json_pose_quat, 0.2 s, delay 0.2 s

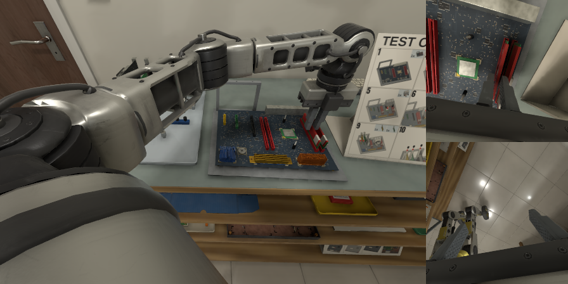R 334 -439 272, 0 0 -100, 0 -100 0, 110. L 569 147 56, 3 -3 -100, 69 -73 4, 12. Base. Head 46 45. Camera 97 59 373, 49 51 -70, 72 -69 0
{"right": {"position": [0.334, -0.439, 0.272], "rotation": [0.000, 1.000, 0.000, 0.000], "gripper": 0.110}, "left": {"position": [0.569, 0.147, 0.056], "rotation": [0.020, 0.929, 0.370, 0.010], "gripper": 0.012}, "base": [0.000, 0.000, 0.000], "head": [0.809, 0.779]}

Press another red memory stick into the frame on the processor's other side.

{"right": {"position": [0.333, -0.439, 0.272]}, "left": {"position": [0.568, 0.148, 0.059], "gripper": 0.019}, "head": [0.807, 0.779]}
